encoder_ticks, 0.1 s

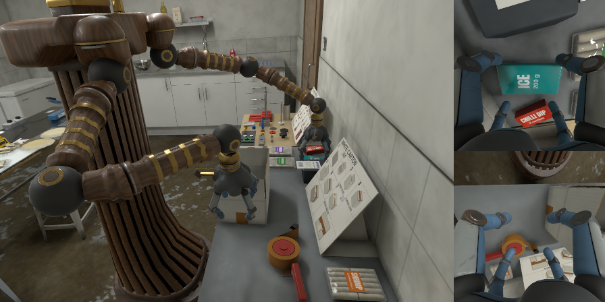R joints 85 70 -101 128 78 -83 -2, 484 -323 961, 0 26 -97, 70 69 18, 104, tips 0 -62 179, 62 0 179, 0 62 179, -62 0 179. L joints 36 78 -115 56 94 -63 57, 813 358 804, -1 0 -100, -83 -56 1, 146, tips 0 83 179, 84 0 179, 0 -83 179, -83 0 179. Torso joints 411. Base. Camera 629 -1102 1544, -18 88 -43, 98 17 -7
3019,2840,894,3502,2933,1099,2026,104,0,-62,179,62,0,179,0,62,179,-62,0,179,2453,2934,741,2689,3113,1334,2695,146,0,83,179,84,0,179,0,-83,179,-83,0,179,411,0,0,2048

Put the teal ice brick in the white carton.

3020,2840,893,3502,2933,1099,2025,104,0,-62,179,62,0,179,0,62,179,-62,0,179,2444,2907,742,2661,3100,1349,2685,137,0,85,179,83,0,179,0,-81,179,-82,0,179,411,0,0,2048
